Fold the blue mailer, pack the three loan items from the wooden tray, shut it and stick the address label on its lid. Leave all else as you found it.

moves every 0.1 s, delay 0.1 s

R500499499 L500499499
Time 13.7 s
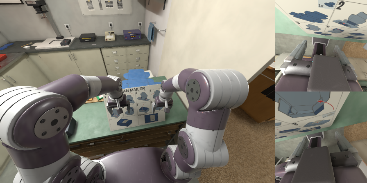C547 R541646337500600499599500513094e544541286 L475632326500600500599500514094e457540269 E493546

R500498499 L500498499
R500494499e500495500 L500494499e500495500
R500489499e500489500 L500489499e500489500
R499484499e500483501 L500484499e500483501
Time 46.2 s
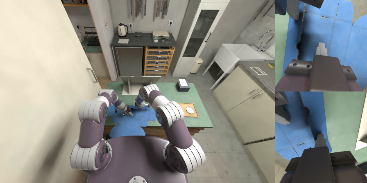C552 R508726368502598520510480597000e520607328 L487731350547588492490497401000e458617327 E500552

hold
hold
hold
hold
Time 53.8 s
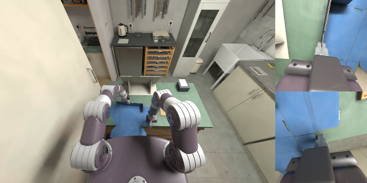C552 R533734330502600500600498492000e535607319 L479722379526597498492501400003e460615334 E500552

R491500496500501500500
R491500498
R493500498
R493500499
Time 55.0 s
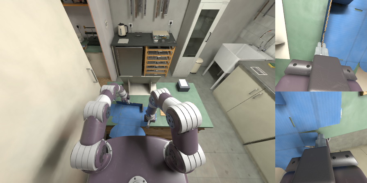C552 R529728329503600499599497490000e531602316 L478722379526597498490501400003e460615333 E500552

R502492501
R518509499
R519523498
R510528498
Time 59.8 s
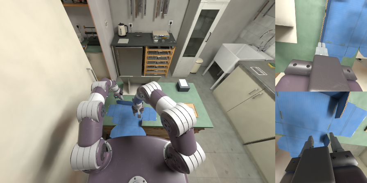C552 R502711346502600500592499540057e518592315 L460709384524597499492501400000e451607333 E500552

R495497536500461500500 L477502510506499516500
R495496536500461501500 L480503511507499517500
R495497536501462502500 L485502509506499513500
R496498536502464504500 L493501505
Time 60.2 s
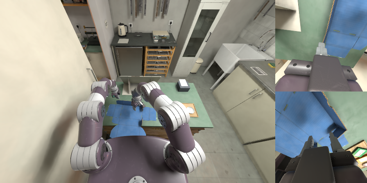C552 R499710362500600499555500583057e518597322 L450711389504600507492507401000e450607333 E500552

R497500534503468507500
R498502530504472511500 L501499499501500501500
R496514523504480514500
R493532514504490516500
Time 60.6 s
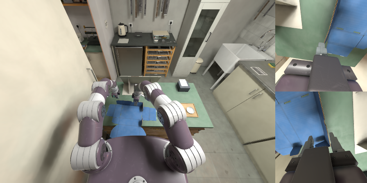C552 R498712375488599501514501599057e522605327 L449711389501600509492509401000e451607332 E500552

R493534504503497513467
R496519494
R498504491501501502464
hold
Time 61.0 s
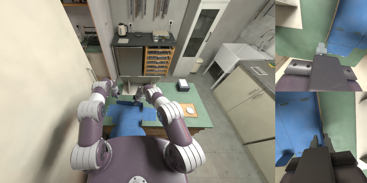C552 R495722376475597502509500600010e526617329 L449711389501600509492509401000e451607332 E500552

hold
hold
hold
R501501499
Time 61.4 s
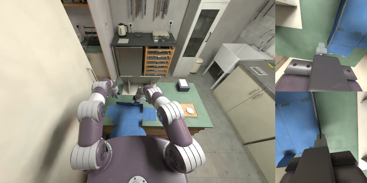C552 R495722376475597502509500600003e526616329 L449711389501600509492509401000e451607333 E500552

hold
hold
R501502499 L507521500500502500500
R501503499 L511541498500503500500
L504543486499503500500
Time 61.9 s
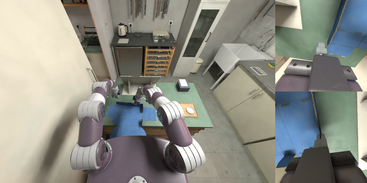C552 R495722376475597502509500600003e526616329 L450714390501600509491509401000e452610334 E500552

L495529473498502501500
L498514459496501501500
L510505452494500501500
L528501459495500501500
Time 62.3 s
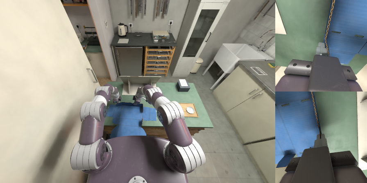C552 R495722376475597502509500600003e526616329 L450728380501600505488505401000e452616332 E500552

L543499475497500500500
L550499497
L548499513
L530499514
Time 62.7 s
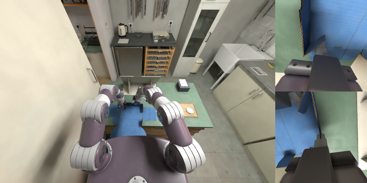C552 R495722377475597502509500600003e526616330 L465728370500600501488501401000e462612331 E500552

L511496506
L501484497
L499470492
L499463490
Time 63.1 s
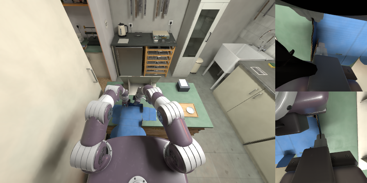C552 R495722376474597502509500600003e526616329 L473725372500600500488500401000e466612331 E500552

L496465489499497500500
L481478484499484500500
L465492478499470500500
L456501474499462500500
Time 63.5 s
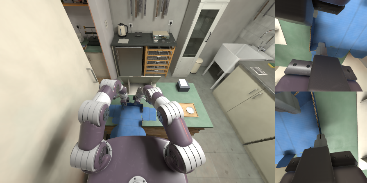C552 R495722377474597502509500600003e525616329 L470713368500600501497501400000e464598328 E500552

L456503473499460500500
L460506472500460500500
L464509472500460501500
L468513472500460502500
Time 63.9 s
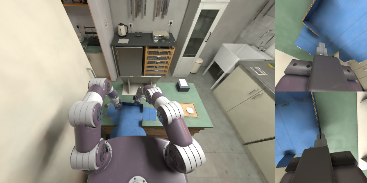C552 R495722377474597502509500600003e526616329 L453714357501600501551500414000e453594326 E500552

L472515472500460502500
L474516471500460501500
L476518471500462501500
L482526477500470502500
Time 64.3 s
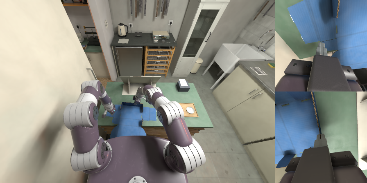C552 R495722377474597502509500600003e526616329 L440720345499600501590501456000e444596323 E500552

L488533485500479501500
L494529492500489501500
L498518497
L501507499501500501500
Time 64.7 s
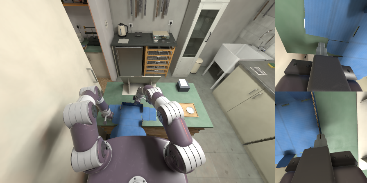C552 R495722377474597502509500600003e526616329 L435732338498600500599502488000e440607323 E500552

L501503499
hold
hold
L504501499500499500500
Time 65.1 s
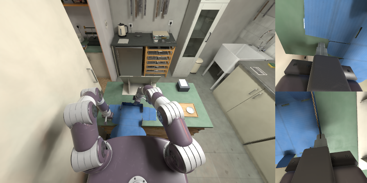C552 R495722377474597503509500600003e526616330 L434733339497600501599503488000e440608322 E500552

L507500499500497500500
L509500499
L509500500
L508500499
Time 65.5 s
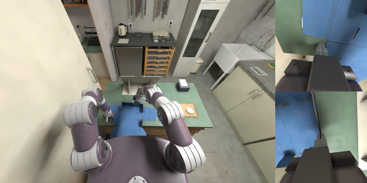C552 R495722377474597502509500600003e526616330 L437733339497600500600503491000e441608322 E500552

L507500499
hold
L503499499
L503495499
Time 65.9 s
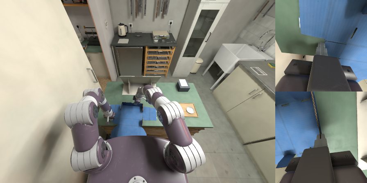C552 R495722377474597503509500600003e526616330 L438733339497600500600503491000e443608322 E500552

L503490499
L504485499
L506482499
L511478499
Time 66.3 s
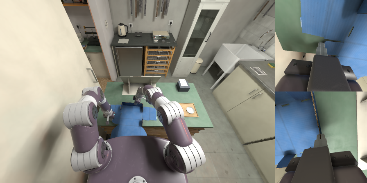C552 R495722377474597502509500600003e526616329 L439729338497600500600503491000e443605321 E500552

L512479499
L498492500
L483509502
L482523501
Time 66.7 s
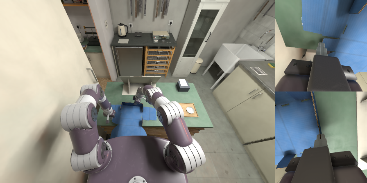C552 R495722377474597503509500600003e525616330 L439724338497600500600503491000e444598320 E500552

L491528500
L503519499
L511505498
L510494499
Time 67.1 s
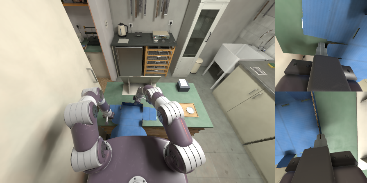C552 R495722376474597502509500600003e526616329 L437733338498600500600502491000e441608322 E500552

L505489500
L504486499
L506483499
L509482499
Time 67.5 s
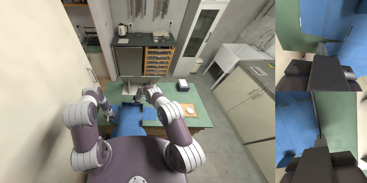C552 R495722377474597503509500600003e526616329 L439728338497600501600503491000e444604321 E500552

L512482498
L516484498
L519487497
L522491497
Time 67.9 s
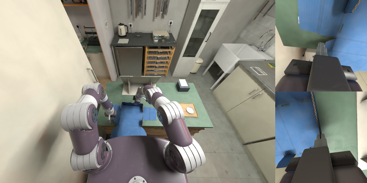C552 R495722377474597503509500600003e526616329 L445721338497600501600503491000e447597320 E500552

L526496497
L529501496
L530505496
L530510496
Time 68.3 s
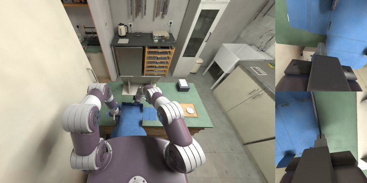C552 R495722377474597502509500600003e526616329 L455720337497600500600503491000e455595319 E500552

L527515497
L522521497
L516524497
L509516497
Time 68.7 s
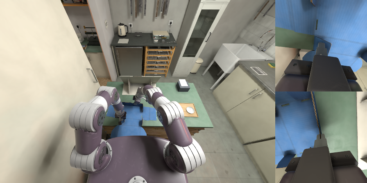C552 R495722377475597503509500600003e526616329 L465727336497600500600503491000e464601319 E500552

L503502498
L498481499
L495464500
L492459500
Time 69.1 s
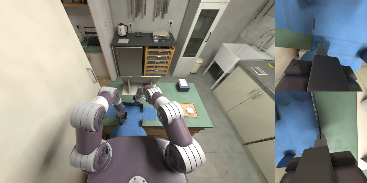C552 R495722377475597502509500600003e526616329 L466725336497600501600503491000e465602318 E500552

L491463500
L493475500
L496486500
L498494500
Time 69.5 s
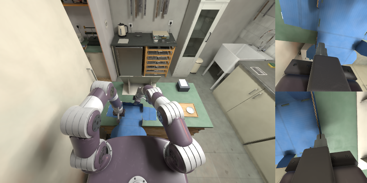C552 R495722377475597503509500600003e526616329 L463712336497600501600503491000e462589316 E500552

hold
hold
hold
hold
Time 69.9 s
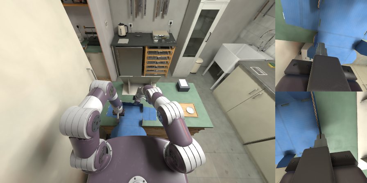C552 R495722377475597502509500600003e526616329 L463711336497600500600503491000e462587315 E500552

hold
L500499500
hold
hold
L500500499
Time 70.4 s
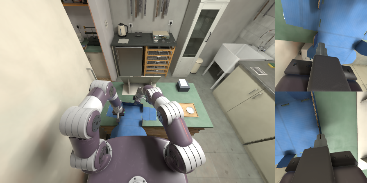C552 R495722377475597502509500600003e526616329 L463711336497600500600503491000e462587316 E500552

hold
L499499500500502500540
L496499501500514500540
L492500502500528499540
L491500503499535499540
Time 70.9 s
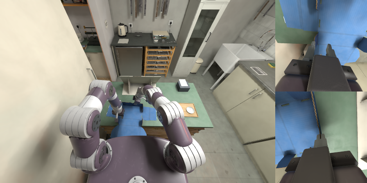C552 R495722377475597503509500600003e526616329 L461711337498600501597503477053e461587316 E500552

L492500503499536500529
L493499502500535500500
L495499501500535500500
L496499500500536500500
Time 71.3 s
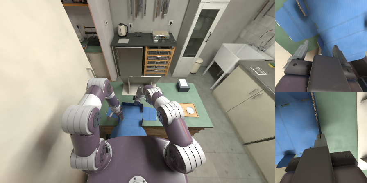C552 R495722377475597502509500600003e526616329 L458711338499600501573501432084e458587319 E500552

L497500499500536500500
L498500497500536500500
L499500495499535500500
L499499494499534500500
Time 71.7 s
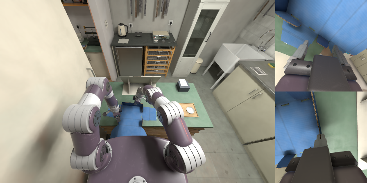C552 R495722377475597502509500600003e526616329 L457712337500600501529501404084e457587320 E500552

L500499494500531500500
L500499496500521500500
L500500498500510500500
hold
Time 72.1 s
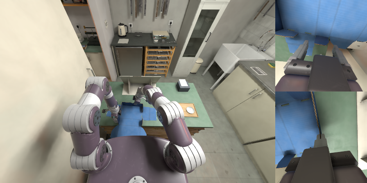C552 R495722377475597503509500600003e526616329 L457712336500600500492500400084e456586321 E500552

L501499499
hold
hold
L501511499
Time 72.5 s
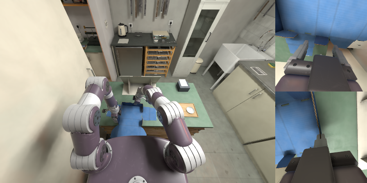C552 R495722377475597502509500600003e526616329 L457712336500600500491500400084e456586320 E500552

L501523499500499500500
L501529499500498500500
L501527500
L501516503501499500500
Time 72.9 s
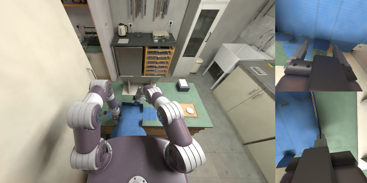C552 R495722376475597502509500600003e526616329 L457721336500600500493500400084e456594323 E500552

L501504507
L502496511
L502493513500500500500
L501490514
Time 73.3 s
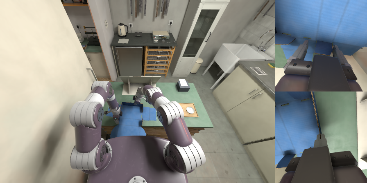C552 R495722377475597503510499599003e526616329 L457723339500600500493500400085e457598325 E500552

L501488515500500500500
L501488517
L502489518
L502490519
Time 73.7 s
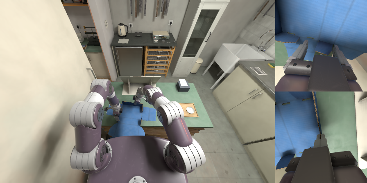C552 R495722377475597504512499599003e526616329 L458719345500600499493499400085e457595325 E500552

L501492515500500500500
L501493516
L501495517
L502496518500500500500
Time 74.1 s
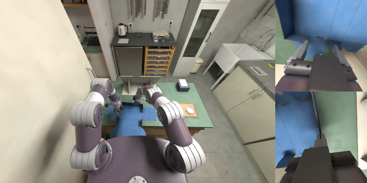C552 R495722377475597503510500600003e526616329 L458716352500600499493499400084e457594326 E500552

L502499517500500500497
L502501517500500500500
L501503515
L501503512
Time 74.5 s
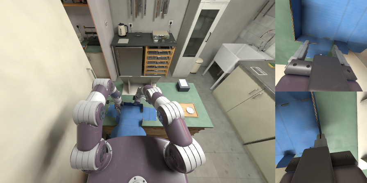C552 R495722376475597503509500600003e526616329 L459716360500600498493498400081e457596328 E500552

L501503508
hold
hold
hold
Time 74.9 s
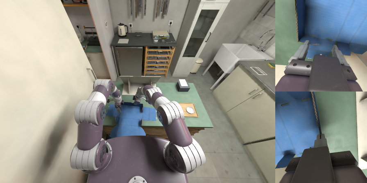C552 R495722377475597503511499599003e526616330 L459717363500600499493499400080e457599330 E500552

L496489498500493500460
L491478494500484500460
L486480488500474500460
L485489484500467500460
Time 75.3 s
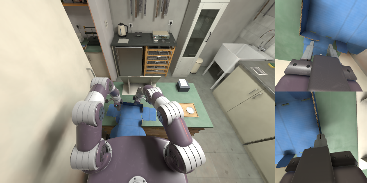C552 R495722376475597502510500599003e526616329 L456712361500600499509499400040e456595328 E500552

L484494482500463500460
L484495481500463500500
L485496481500463501500
L488498480500463501500
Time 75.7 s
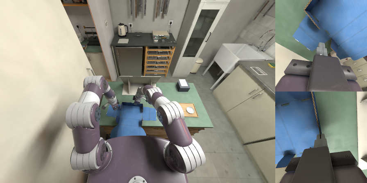C552 R495722377475597503510500600003e526616329 L450709354501600500558500418000e451589325 E500552

L490501479500463501500
L492504478500463501500
L494507478500463501500
L496511479501465502500
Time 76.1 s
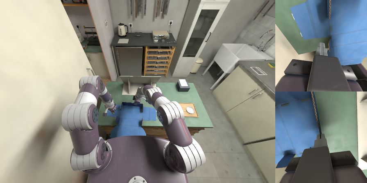C552 R495722377475597502510500600003e526616329 L445710345499600500592501460000e448587322 E500552

L499523483500475502500
L504532488500487501500
L516523493500495500500
L527507495
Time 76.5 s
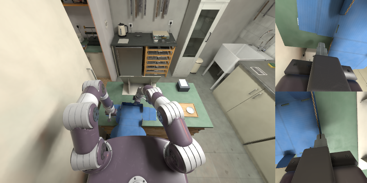C552 R495722377475597503509500600003e526616329 L446721339498600500600502490000e448594322 E500552

L529498496
L525498497
L522502497
L522507497
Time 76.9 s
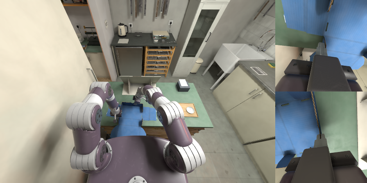C552 R495722377475597503509500600003e526616329 L457721338497600500600503491000e456596322 E500552

L521512496
L519515497
L514518497
L510518497
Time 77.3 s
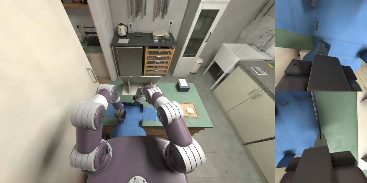C552 R495722376475597502509500600003e526616329 L465727337497600500600503491000e463600321 E500552

L505511498
L502501499
L498481500
L495464499
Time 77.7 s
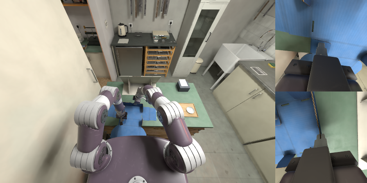C552 R495722376475597502509500600003e526616329 L466730337498600500600502491000e465605322 E500552

L491455500e491460488
L489458500500502500540
L488473502499514500540
L489490503499527500540
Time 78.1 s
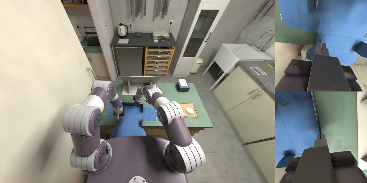C552 R495723377475597502509500600003e526617330 L463713338498600501599502487022e462590318 E500552

L490498504499535500540
L492499503499536500538
L494499502499536500500
L496499501500536500500
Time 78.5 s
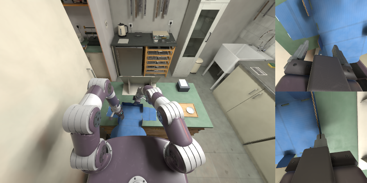C552 R495723376475597502509500600003e526617329 L459712339499600500582501442084e459588319 E500552

L497500500500536500500
L497500499500535500500
L498499497500535500500
L499499496500536500500
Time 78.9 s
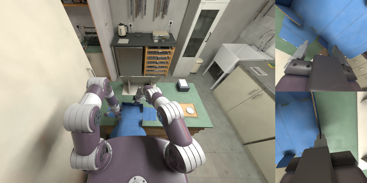C552 R495723376475597502509500600003e526617329 L457712339500600501541501409084e457587321 E500552

L500499494500534500500
L500500493499531500500
L500500495499521500500
L500499498500509500500
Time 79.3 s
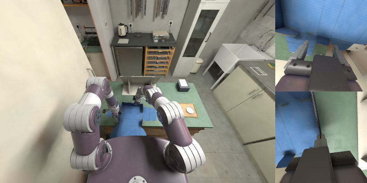C552 R495723377475597502509500600003e526617329 L457712337500600500495500400084e456587321 E500552

L501499499
L501499499500500500500
hold
hold
